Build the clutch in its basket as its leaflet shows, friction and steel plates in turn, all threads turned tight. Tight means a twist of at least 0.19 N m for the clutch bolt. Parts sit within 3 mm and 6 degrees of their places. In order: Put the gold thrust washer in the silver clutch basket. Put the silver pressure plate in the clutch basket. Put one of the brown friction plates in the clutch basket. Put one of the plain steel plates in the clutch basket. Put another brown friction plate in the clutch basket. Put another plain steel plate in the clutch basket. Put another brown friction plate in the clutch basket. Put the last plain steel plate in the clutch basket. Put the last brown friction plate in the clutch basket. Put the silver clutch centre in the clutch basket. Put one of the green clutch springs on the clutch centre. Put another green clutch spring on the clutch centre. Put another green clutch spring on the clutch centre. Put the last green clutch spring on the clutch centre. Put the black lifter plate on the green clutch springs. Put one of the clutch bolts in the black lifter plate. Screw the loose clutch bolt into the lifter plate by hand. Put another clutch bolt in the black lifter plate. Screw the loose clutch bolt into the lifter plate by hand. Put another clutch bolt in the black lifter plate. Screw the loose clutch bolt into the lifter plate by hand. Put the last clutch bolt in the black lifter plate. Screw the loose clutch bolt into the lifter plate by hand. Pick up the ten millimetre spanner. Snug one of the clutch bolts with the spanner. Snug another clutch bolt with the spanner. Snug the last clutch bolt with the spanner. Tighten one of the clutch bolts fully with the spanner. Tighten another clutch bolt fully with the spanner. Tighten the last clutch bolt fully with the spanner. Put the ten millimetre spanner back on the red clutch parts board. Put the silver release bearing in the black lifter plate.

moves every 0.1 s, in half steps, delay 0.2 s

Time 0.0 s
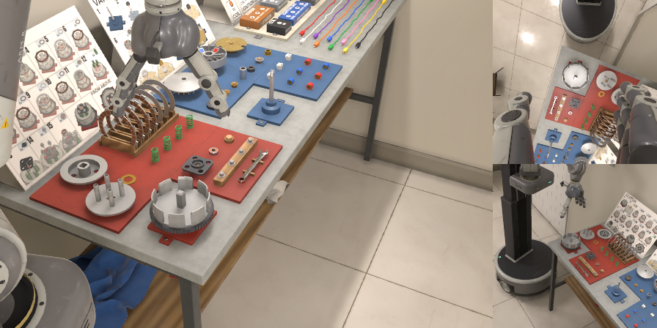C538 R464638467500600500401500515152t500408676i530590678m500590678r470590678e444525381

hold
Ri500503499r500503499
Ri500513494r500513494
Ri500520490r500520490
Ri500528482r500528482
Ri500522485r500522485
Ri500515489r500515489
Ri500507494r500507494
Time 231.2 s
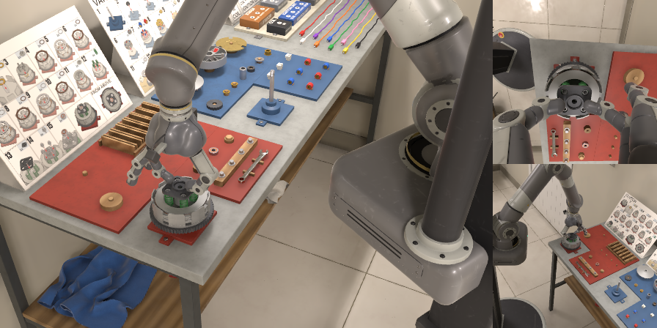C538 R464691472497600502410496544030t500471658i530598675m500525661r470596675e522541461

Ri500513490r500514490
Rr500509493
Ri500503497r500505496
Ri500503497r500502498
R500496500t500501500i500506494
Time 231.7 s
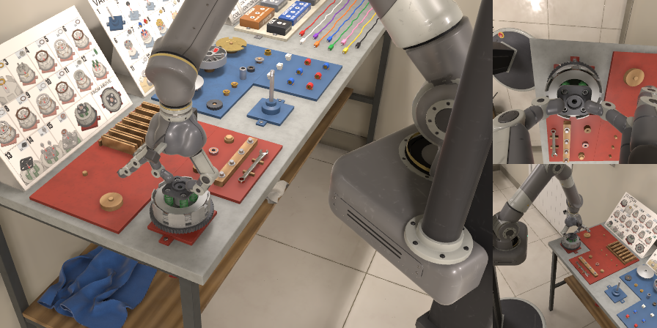C538 R464691472497600502410496544031t500471658i530618663m500526660r470623659e522541461

R500486500
R504478505500498500500m500499500
R510472514500494500500t500501500i500507494
R519482528500486500500
R531510549500478497500t500503498i500504497m500495498r500498502
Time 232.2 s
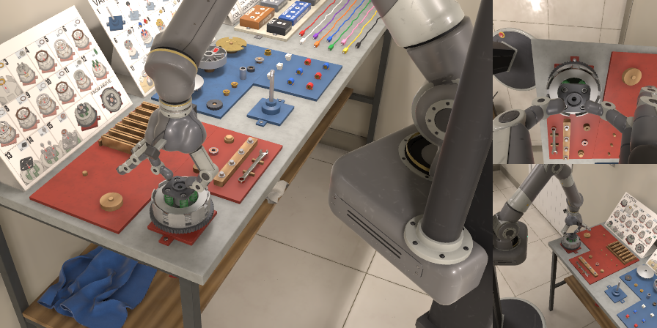C538 R464688473497600502410496544030t500472658i530618662m500526660r470624657e524539461

R541532563500470497500t500505500i500503497m500495500r500501500
R543538570500468497500
R545538568500468497500m500496501
R543538567498468499500t500503500
R541538566498470499500t500503500m500496500
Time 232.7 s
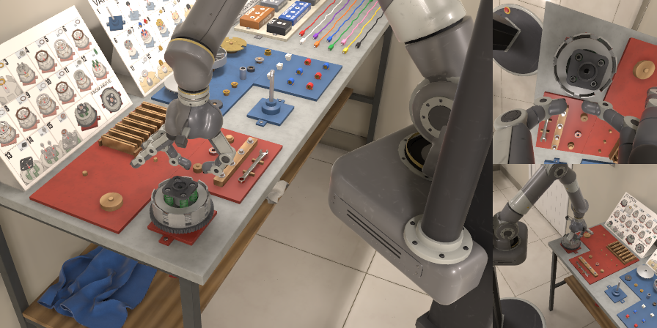C538 R473691487498600501402498522022t500476658i530624658m500521659r470625657e529541471

R539536559500474497500t500504499
R530532544501480498500t500500499m500499500
R515526523500490500500t500502498i500497502m500495498r500499501
R504518508500496500500t500499500i500500501m500499500r500500499
R500508503t500503499i500497502m500495498r500499501
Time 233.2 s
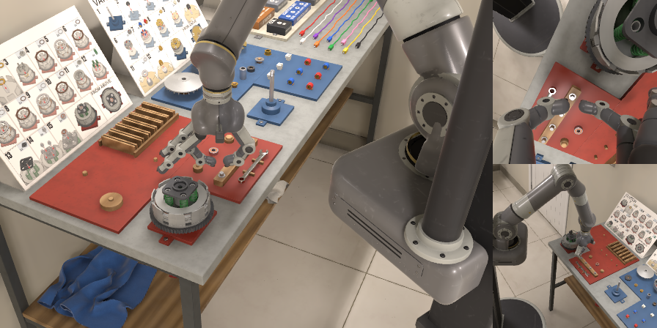C538 R483701503500600500400500495014t500479658i530625657m500517660r470624657e532548486

Rt500500501i500502499m500501501r500501499
R501500498t500502501m500502501r500504496
Rr500503497
Rr500503497
Rr500504496
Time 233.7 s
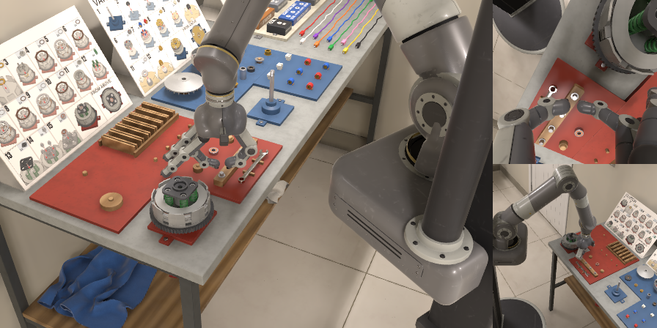C538 R484704505500600500400500493011t500480658i530625657m500514659r470622659e531550487

R498500499
hold
hold
hold
R501510498500502500500
R501520498
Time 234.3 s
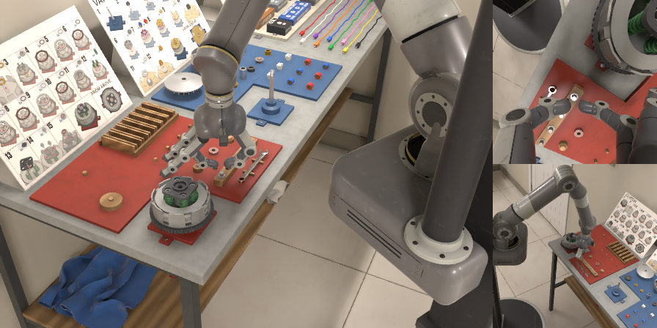C538 R483704504500600500400500493011t500481658i530624657m500516660r470622660e531550487

R500522500
R500518503t500504500m500496500r500503497
R502510501500502500500t500505500m500495500
Rt500505500
Rt500504500m500495500
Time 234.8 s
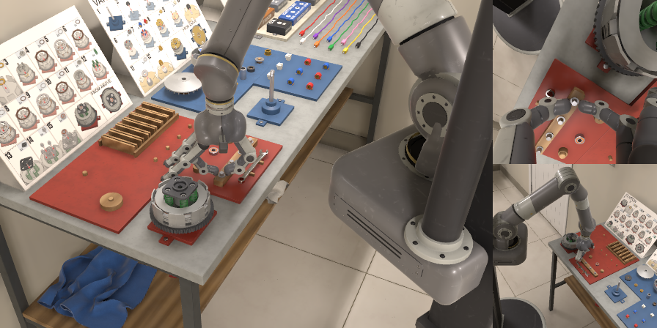C538 R484709504500600500400500495008t500483658i530624657m500514660r470622660e529553488

Rt500500499m500499500
Rt500501498i500499501m500496498r500502498
Ri500496503m500496497r500499500
Rt500503498i500494505m500495497r500498502
Ri500494505m500494497r500498502
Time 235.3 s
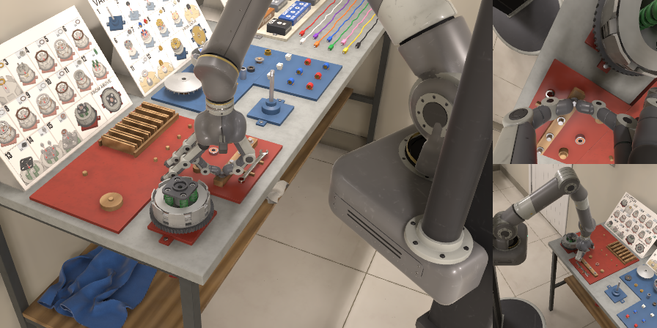C538 R484709504500600500400500495003t500485658i530624658m500511660r470620661e529553488

R500494500t500504498i500492506r500498502
R500482500t500505498i500492506m500493497r500496503
R500460500i500492506m500492496r500495504
R500434500t500506497i500492505r500496503
R500416500500498500500i500492505m500491495r500497502
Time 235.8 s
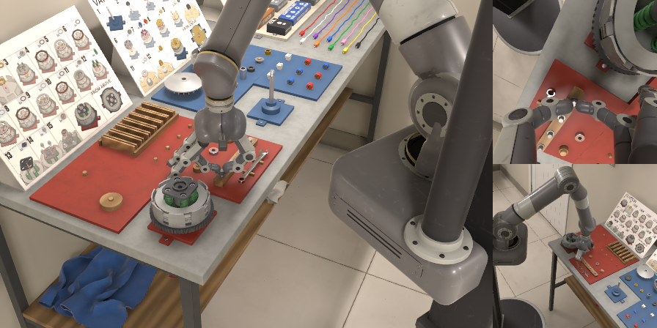C538 R484706504500600500400500495002t500485658i530613666m500511660r470613667e530552488

R500408497500494500500
R496416495498486499500i500493504r500497502
R491428491498474499500
R488446486498456499500i500495503r500497502
R484462481501442498500e522492501
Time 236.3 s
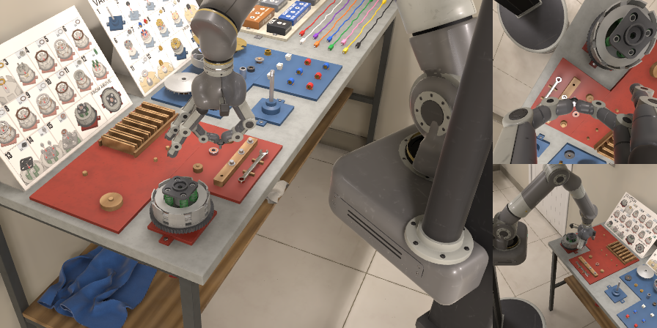C538 R483683503499600500401499487002t500485658i530603673m500511660r470609670e541539480

R479480478500426500500e513500509
R475496473498412499500e501508516
R473506469498404499500
R470510469500400500500
R472510468500400500500
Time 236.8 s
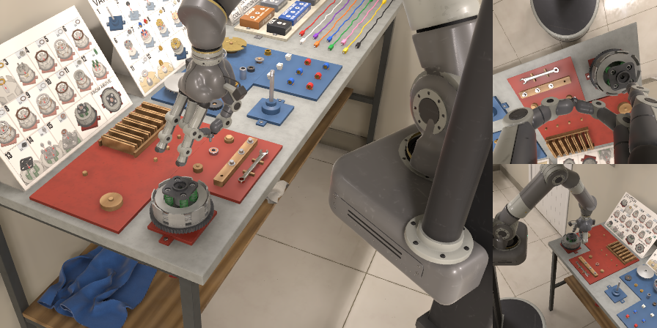C538 R478676497500600500433500426002t500485658i530599675m500511660r470607671e546537480

R473510466500398500500
R472510468500398500500
R472512468499398502500
R472512468499400502500
R472510468502400501500
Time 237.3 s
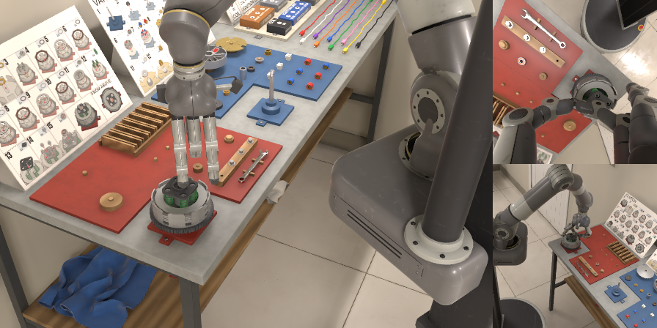C538 R470679488500600500525500403002t500485658i530599675m500511660r470607671e543543487

R472510468502404501500
R476512471500414500500
R484516481500438500500
R493518490499468502500
R498516496499490502500
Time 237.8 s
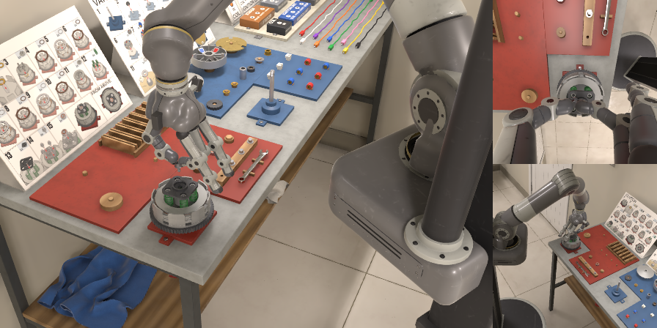C538 R463683479500600500591500459002t500485658i530599675m500511660r470607671e538550492

hold
R500502500500500500500
hold
hold
hold
R499504502
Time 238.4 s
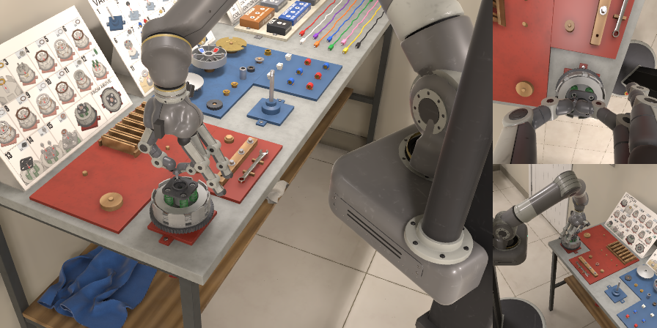C538 R462685478500600500595500467002t500485658i530599675m500511660r470607671e536552493

R499508502
R499510502
R500510500
R501510498
R501510498
R501508498
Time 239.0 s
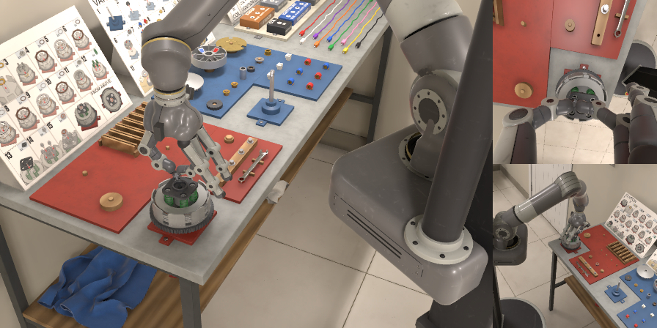C538 R462687479500600500594500467002t500485658i530599675m500511660r470607671e535554494

R500506500
hold
hold
R500502500500520500500t500507496i500501499m500489494r500501499
R500502500500546500500t500511494m500484490
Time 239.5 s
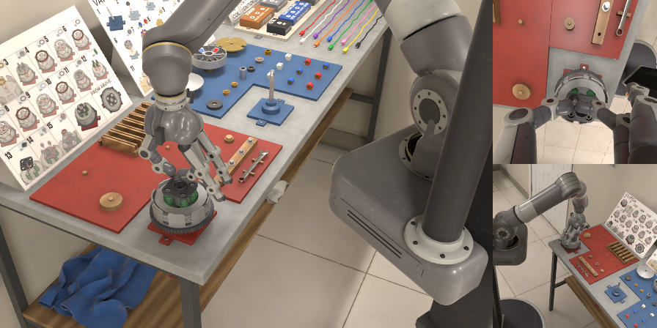C538 R462689479500600500594500467002t500485658i530599675m500511660r470607671e534554494

R501502498500574500500t500512493i500500499m500482489r500500499
R500502500500594500500i500498501r500497502e488490482
R500502500501602498500i500496501r500495503
R500502500500602500500i500496502m500481488r500494503
R500502500500602500500r500497501
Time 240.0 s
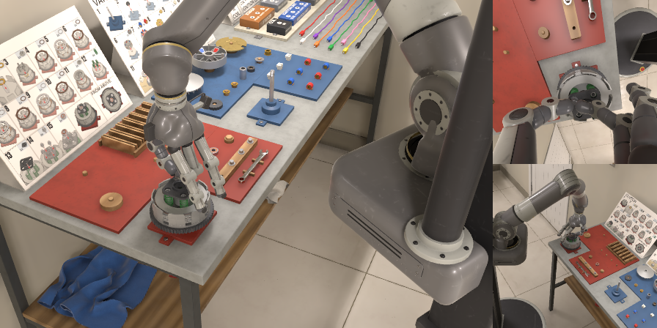C538 R462689478500600500565500424002t500485658i530599674m500511660r470606671e533552491

R501502498500602500500r500498501
R500502500500604500500r500496502
R500502500500602500500
R500502500500602500500
R500502500500602500500
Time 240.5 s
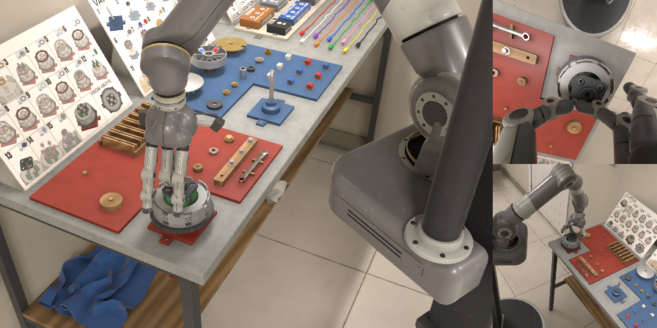C538 R461689479500600501471500404002t500485658i530595676m500511660r470600674e529548483

R503502500500602500500
R501502498500602500500
R501502498500602500500
R503502500500602500500
R503502500500600500500
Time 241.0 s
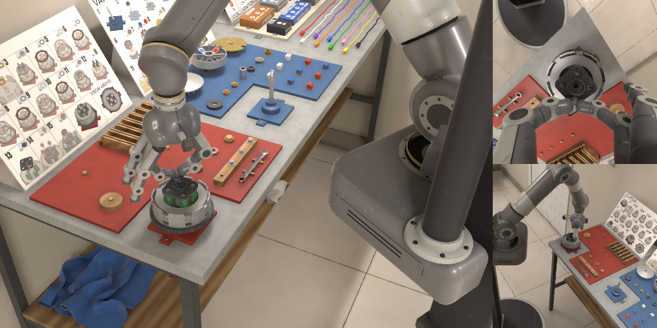C538 R461689479500600501404500472002t500485658i530595676m500511660r470597676e525545474

R501502498500600500500
R501502498500602500500
R501502498502602501500
R501502498502602501500
R501502498500602500500
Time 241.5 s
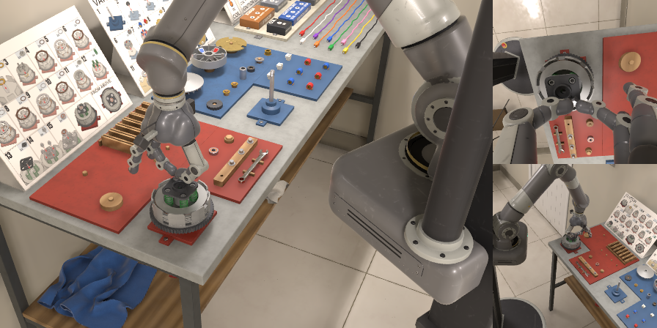C538 R462689479501600500424500565002t500486658i530595676m500511660r470597676e521543465

R501502498500602500500e490500473
R501502498500600500500
R501502498500600500500
R501502498502602501500
R501502498502602501500
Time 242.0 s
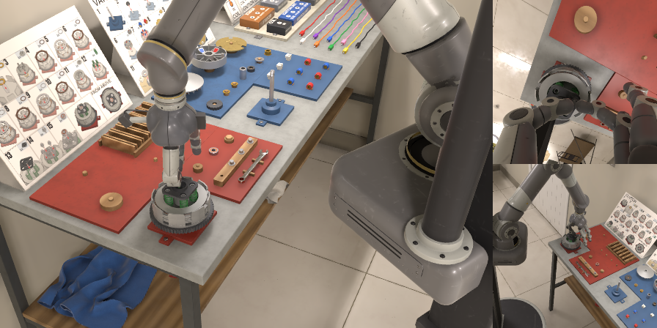C538 R462689479500600500513500599002t500486658i530595676m500511660r470597676e518542456

R501502498500602500500
R501502498500602500500
R501502498501598498500t500509495m500485492r500499500
R500502500501578498500t500503498m500495497
R500502500500556500500t500499500m500501500r500501500
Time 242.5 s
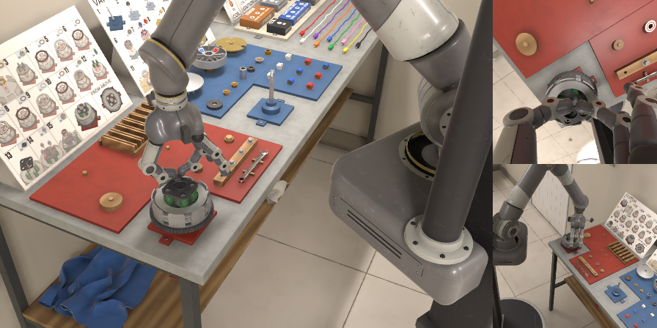C538 R462689479499600500591501542002t500486658i530595676m500511660r470597676e514543445

R500502500500528500500t500498500m500502500r500501500
R500500500500508500500t500496500m500504500
Rt500496500m500504500
Ri500512494m500503500r500511494
R500500500500494500500t500499500i500519490r500516491
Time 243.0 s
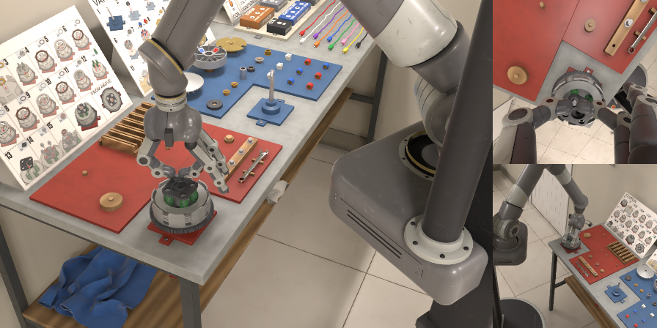C538 R462690479500600500600500498005t500484658i530595676m500513660r470597676e512544440

R500500500500476500500i500519489r500516490
R500498500500452500500i500513491r500512491
R502498501500424500500i500507495r500506495
R502498501500402500500i500505496r500507494
R500498500500394500500i500505496
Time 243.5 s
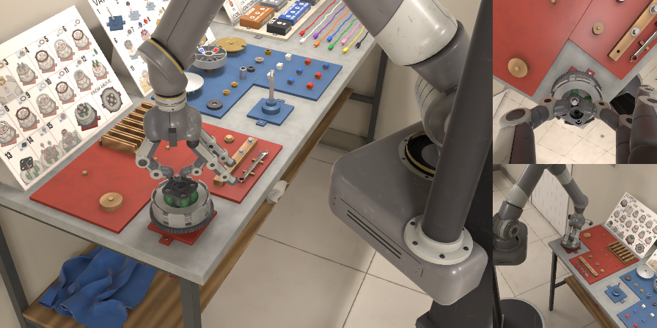C538 R462689478500600500598500518011t500481658i530615666m500516660r470612667e513544442

R499498502500394500500i500506494
R500498500498394499500i500506495
R500500500498394499500
R500500500500394500500
R500500500500394500500e518500544
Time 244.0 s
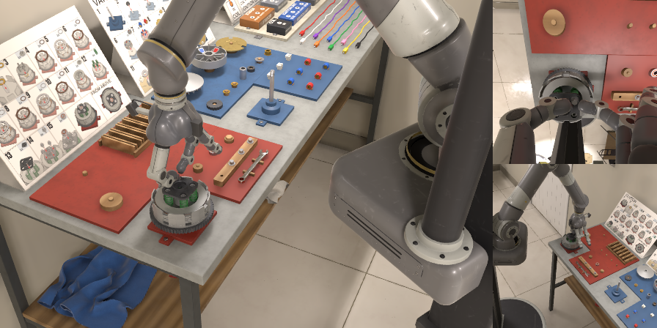C538 R462689479500600500538500593011t500481658i530620661m500516660r470613666e517542452

R500500500498392499500
R500500503498394499500i500502498
R500500500500394500500
R500500497500394500500
R500500500498394499500
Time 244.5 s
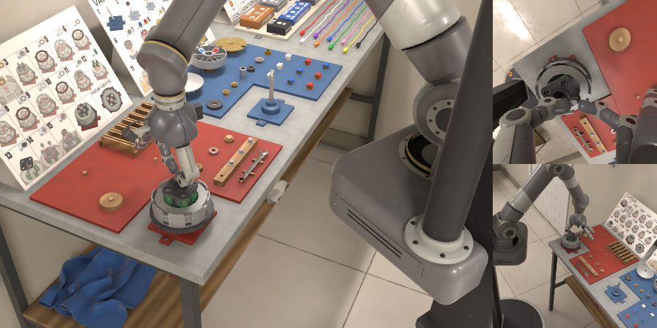C538 R462689479500600500439500579011t500481658i530623658m500516660r470613666e521543463

R499500502498394499500i500503497
R500500500498394499500
R501500498500394500500
R501500498500394500500
R501500498500392500500
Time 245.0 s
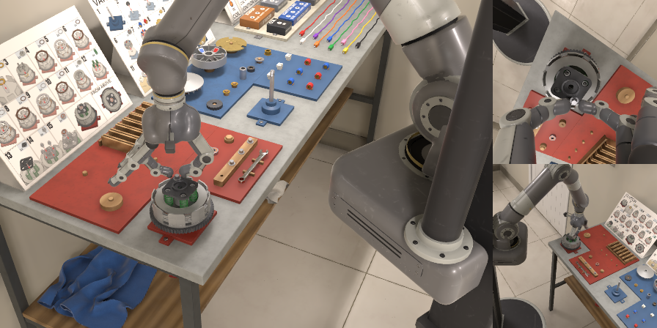C538 R461689479500600500401500487011t500481658i530623659m500516660r470613666e525544473

R500500500500394500500
R502500501498394499500
R502500501498396499500
R500500500500398500500
R500502500500398500500
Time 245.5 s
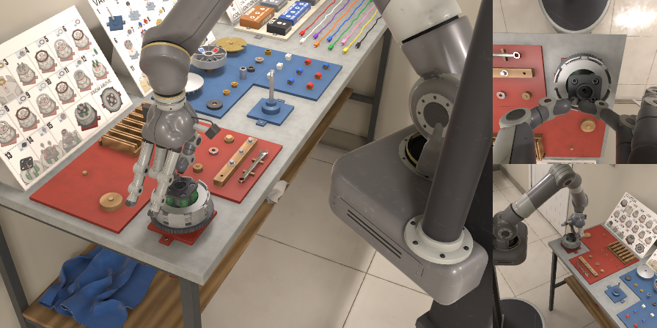C538 R462689478500600500462500407011t500481658i530622659m500516660r470613666e529548482

R501502498500398500500
R500502500500398500500
R502502501500400500500e515524535
R500502500500396500500e526544560
R502502501498394499500t500502500i500502498m500498500r500511490e535564579
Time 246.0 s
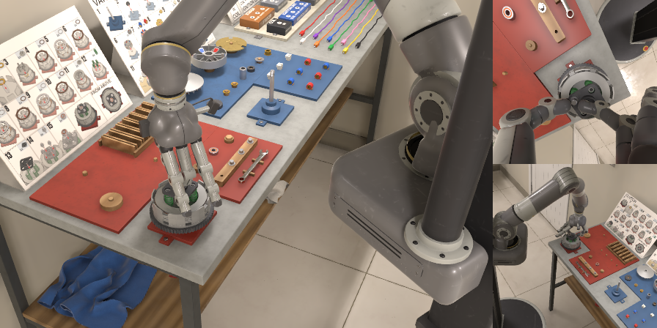C538 R462689478500600500558500418011t500481658i530622659m500516660r470613666e532552490

R500500503500412500500t500505500m500495500e528554561
R499500502499434502500t500505500m500495500
R500500497500460500500t500505500m500495500
Rt500504500m500495500
Rt500504497i500502498m500492495r500505496
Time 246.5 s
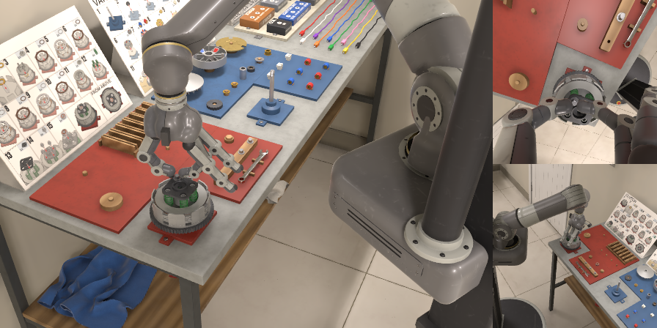C538 R462689479500600500600500493004t500485658i530622660m500512660r470618663e539564505

Rt500511491i500499501m500480486r500502498
Rt500518486i500495504m500470476r500497502
Rt500520485i500493506m500469475r500493505
R500500500500506500500t500521485i500492506m500467474r500494505
R500500500500528500500i500492506r500497502
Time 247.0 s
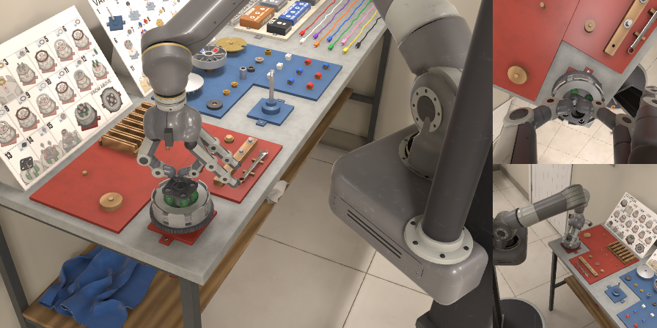C538 R462689479500600500600500499002t500486658i530619662m500511661r470617663e538563505

R501500498500554500500i500493505r500499501
R501502498500580500500e480458456
R501502498500598500500i500498501r500497502e462432419
R500500497500604500500e465442421
R500500500500604500500i500499501r500499501
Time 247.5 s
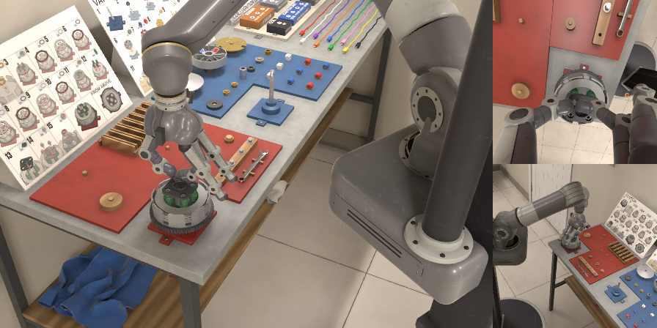C538 R462689479500600500592500460002t500486659i530609670m500511661r470609669e536559500

R500500500500604500500i500496502r500499500
R500500500500604500500
R500500500500604500500i500498501r500501500
R500500500500606500500i500497502
R500500500500606500500i500496502
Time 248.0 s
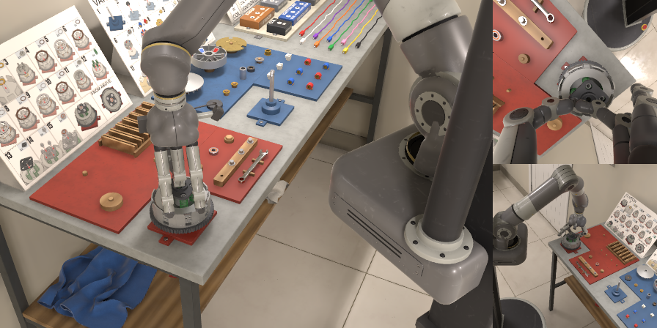C538 R462689478500600500515500401002t500486659i530604672m500511661r470604673e530549486

R500500500500606500500i500497501r500500499
R500500500500606500500r500497502
R503500500500608500500i500498501r500495503
R501500498500608500500i500496502r500494503
R501500498500606500500i500495502r500498501
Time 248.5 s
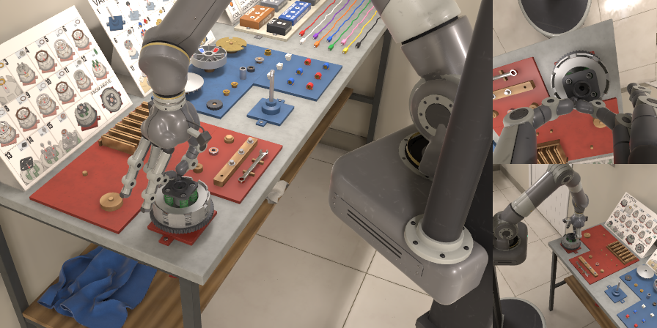C538 R461689479500600500422500437002t500486659i530600674m500511661r470606671e526546477

R503500500500606500500i500497501r500498501
R501500498500606500500i500497501r500497501
R501502498500606500500
R501502498500606500500
R501500498500606500500r500497501
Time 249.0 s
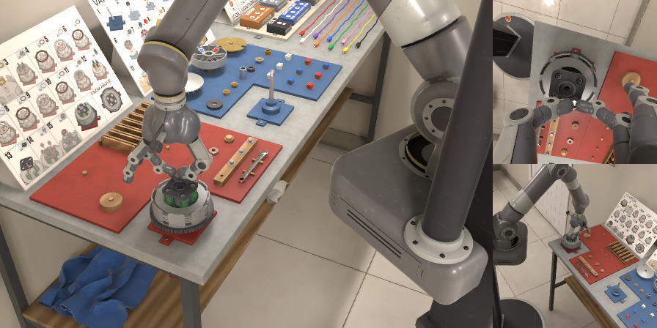C538 R462689479500600500407500536002t500486659i530596676m500511661r470600674e522543467

R501500498500608500500
R501500498501608498500
R501500498501606498500
R501500498502606501500
R501500498502606501500
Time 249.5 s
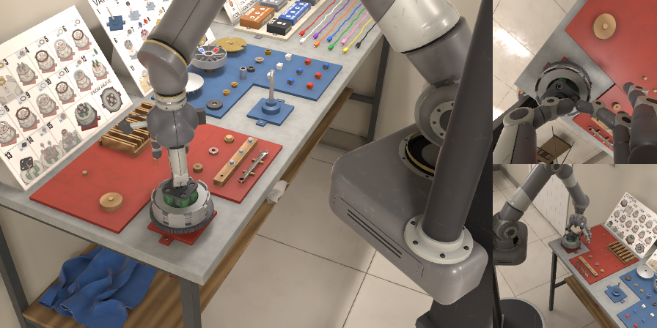C538 R462689479500600500485500599002t500486659i530595676m500511661r470596676e518542457

R501500498500606500500
R500500500500606500500
R500500500501606498500
R501500498501604498500t500516489m500474481
R500500500500584500500t500506497m500490495e489506470
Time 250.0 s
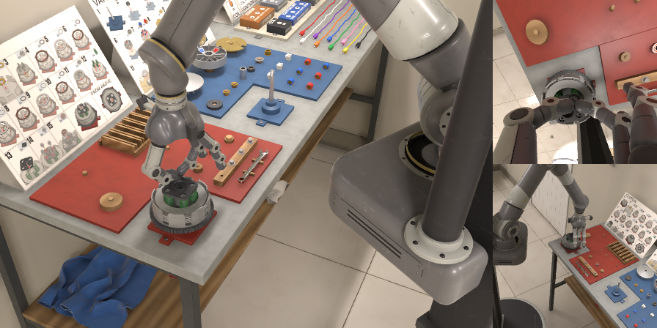C538 R462690479500600500578501563002t500486659i530595676m500511661r470595676e514543446

R500500500500558500500t500499500m500501500
R500500500501530498500t500498500m500502500
Rt500496500m500504500
R500500500500500500500t500495500m500505500
Rt500497499i500515492r500514492
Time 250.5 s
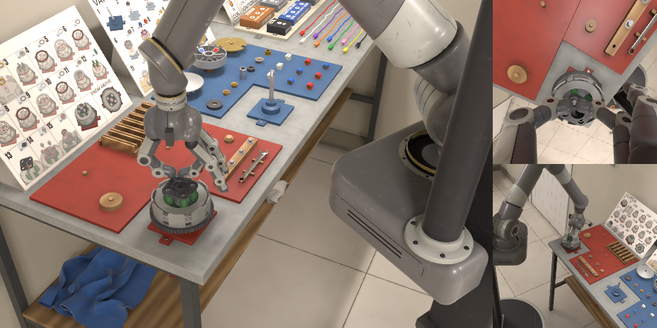C538 R462689479500600500600500499003t500485659i530595676m500511661r470595676e511545438

Ri500517491m500502499r500517491
R501500498500496500500i500517490r500517490
R500500500500476500500i500516489r500515490
R500500500500452500500i500514490r500513490
R502498501500424500500i500510492
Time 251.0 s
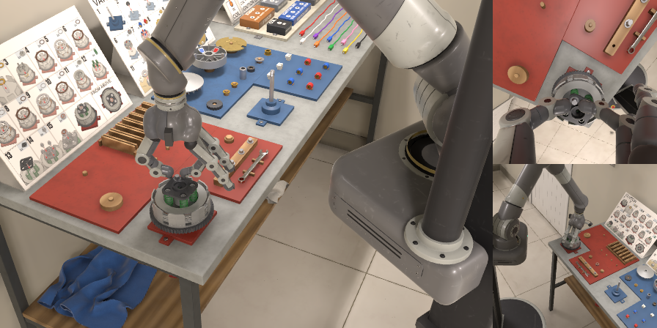C538 R462689478500600500600500500011t500481658i530610668m500516660r470611668e511545438

R502498501500402500500i500505496r500505495
R499498502500394500500i500502498
R499498502500394500500i500503497
R500498500500394500500r500501499
R500498500498394499500
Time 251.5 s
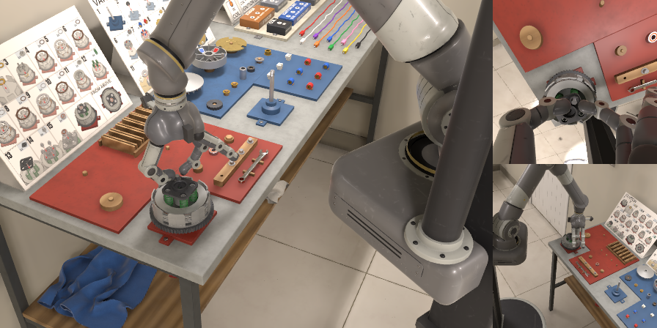C538 R462689479500600501572499569011t500481658i530623658m500516660r470623658e514543446

R500500500498394499500r500501500
R500500500497394500500e519500546
R500500500497394500500
R502500501500394500500
R500500500500394500500
